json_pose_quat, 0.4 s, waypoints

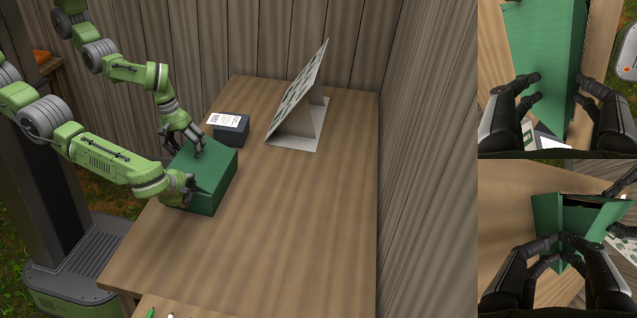R 559 -127 870, 0 67 -74, 0 74 67, 0, tips 19 -5 145, 18 8 147, -18 12 145, -18 -3 145. L 512 13 902, 31 -1 -95, -95 1 -31, 53, tips 19 34 147, 18 -34 147, -18 -34 147, -18 36 146. Base. Camera 951 -879 1640, -23 75 -61, 95 30 0
{"right": {"position": [0.559, -0.127, 0.870], "rotation": [0.001, 0.002, 0.933, 0.361], "gripper": 0.000, "thumb": [0.019, -0.005, 0.145], "index": [0.018, 0.008, 0.147], "middle": [-0.018, 0.012, 0.145], "ring": [-0.018, -0.003, 0.145]}, "left": {"position": [0.512, 0.013, 0.902], "rotation": [0.111, -0.694, 0.702, -0.113], "gripper": 0.053, "thumb": [0.019, 0.034, 0.147], "index": [0.018, -0.034, 0.147], "middle": [-0.018, -0.034, 0.147], "ring": [-0.018, 0.036, 0.146]}, "base": [0.000, 0.000, 0.000]}

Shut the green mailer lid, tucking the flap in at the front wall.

{"right": {"position": [0.558, -0.124, 0.863], "rotation": [0.001, 0.003, 0.935, 0.355], "thumb": [0.019, -0.002, 0.144], "index": [0.018, -0.001, 0.144], "ring": [-0.018, -0.002, 0.144]}, "left": {"position": [0.488, 0.014, 0.883], "rotation": [0.020, -0.703, 0.710, -0.023], "gripper": 0.051, "thumb": [0.019, 0.034, 0.146], "index": [0.018, -0.034, 0.146], "ring": [-0.018, 0.034, 0.146]}, "base": [0.001, 0.000, 0.000]}
